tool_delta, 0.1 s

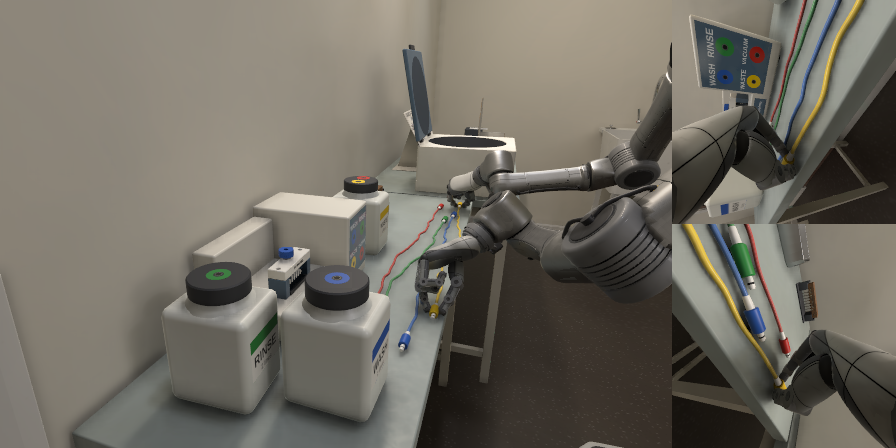R 422 438 1438, 21 77 61, -94 0 33, 3, tips 16 36 133, 17 63 135, 7 48 78, -11 44 70. L 192 438 756, -22 76 -62, 95 1 -33, 3, tips 16 -36 134, 17 -64 135, 7 -47 80, -11 -43 70. Base. Camera 452, 0 33 94, 100 0 0

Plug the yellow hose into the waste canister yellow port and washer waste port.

R500499500500500500497t505538481i508463479m500500498r500500497 L500500501500500500497t505460479i508538478m500500496r500500497 B500500500
